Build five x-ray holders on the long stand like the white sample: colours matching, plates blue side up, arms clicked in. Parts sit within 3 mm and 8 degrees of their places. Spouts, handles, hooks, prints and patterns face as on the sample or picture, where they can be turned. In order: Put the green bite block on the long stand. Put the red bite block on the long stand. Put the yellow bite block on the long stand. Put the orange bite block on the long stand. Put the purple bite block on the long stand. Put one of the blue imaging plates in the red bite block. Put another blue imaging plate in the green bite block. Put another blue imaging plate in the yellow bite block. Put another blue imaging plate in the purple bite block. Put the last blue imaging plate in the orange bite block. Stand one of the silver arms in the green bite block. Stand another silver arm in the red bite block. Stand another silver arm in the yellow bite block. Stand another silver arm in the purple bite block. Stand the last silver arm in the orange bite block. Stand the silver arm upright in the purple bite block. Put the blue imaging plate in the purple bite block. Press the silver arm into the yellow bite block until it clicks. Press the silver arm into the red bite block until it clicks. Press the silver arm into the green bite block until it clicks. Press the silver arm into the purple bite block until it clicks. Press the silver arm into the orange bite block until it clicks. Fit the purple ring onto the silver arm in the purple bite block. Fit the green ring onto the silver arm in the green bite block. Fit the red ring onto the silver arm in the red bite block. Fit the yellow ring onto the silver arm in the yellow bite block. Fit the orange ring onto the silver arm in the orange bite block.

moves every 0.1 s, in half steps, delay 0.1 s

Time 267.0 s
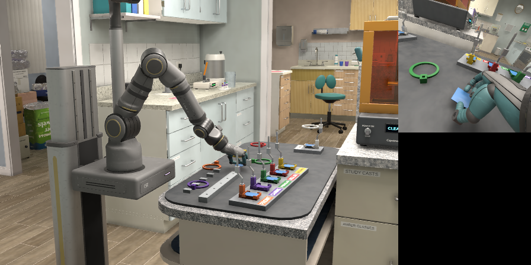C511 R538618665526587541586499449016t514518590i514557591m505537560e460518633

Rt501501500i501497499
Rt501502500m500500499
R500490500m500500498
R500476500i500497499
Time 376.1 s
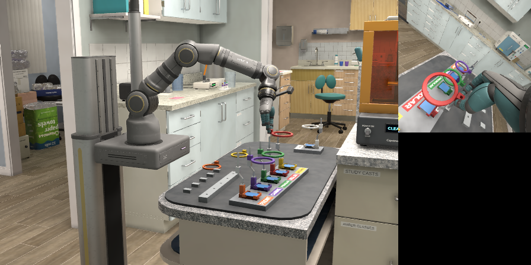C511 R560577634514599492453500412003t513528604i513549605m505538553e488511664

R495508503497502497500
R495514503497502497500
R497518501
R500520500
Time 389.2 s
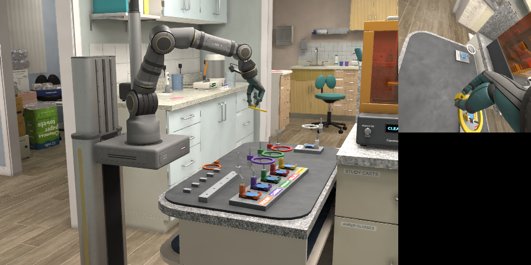C511 R553562685479597491588523542003t513528604i513549605m506538553e467500652

R537506423518462495500
R541514425516462495500
R542522425516460495500
R542528427516460495500
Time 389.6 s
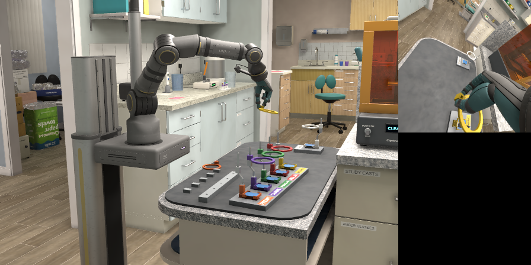C511 R560563672483599498576514564003t513528604i513549605m506538553e474512639

R544532428516460495500
R543536430516460495500
R541540435514464496500
R534542446511468497500
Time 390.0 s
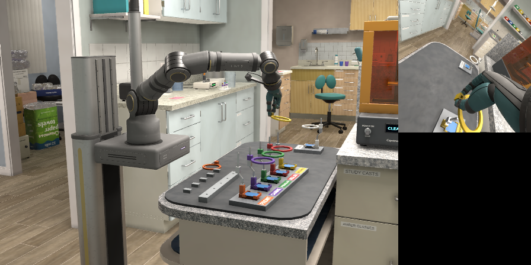C511 R568569659486599505557504582003t513528604i513549605m506538553e485528635

R522544465507480498500
R510542482
R502528494500498500500
hold
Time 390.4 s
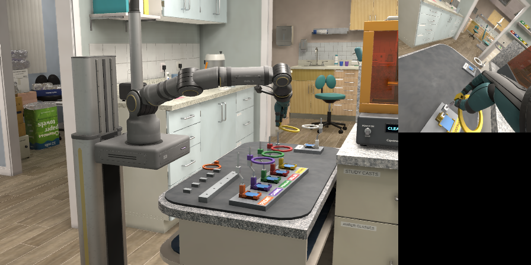C511 R572577653486599507547500588003t513528604i513549605m506538553e491536637

hold
hold
hold
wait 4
R498500499499500496500
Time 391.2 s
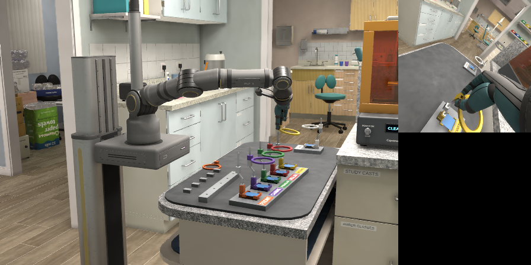C511 R572577653486599507547500588003t513528604i513549605m506538553e491536637

R497500501499500491500
R497500501497500489500
R496500501498502487500
R496500501498502487500
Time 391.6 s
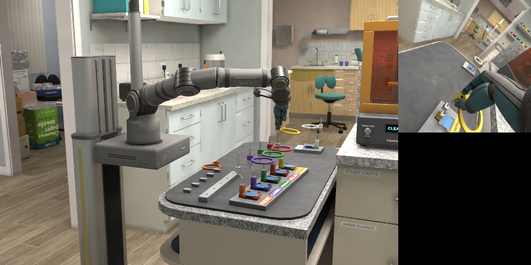C511 R572578654492600506548499588003t513528604i513549605m506538553e488534634

R496500501498502487500
R497500501496502486500
R497502501497502489500
R497508501497500491500
